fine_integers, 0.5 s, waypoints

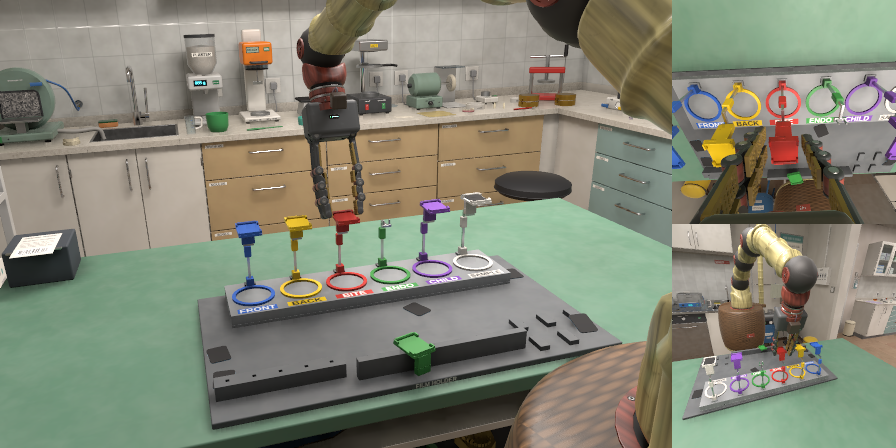R 741 -47 174, -36 7 -93, -20 -98 0, 46. Base. Camera -114 394 483, 84 -42 -34, -46 -89 -3
74071,-4688,17434,-30368,3139,5723,4551,0,0,0

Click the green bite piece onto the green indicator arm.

67913,-3890,19945,-29559,7653,4308,6449,-12,5,1
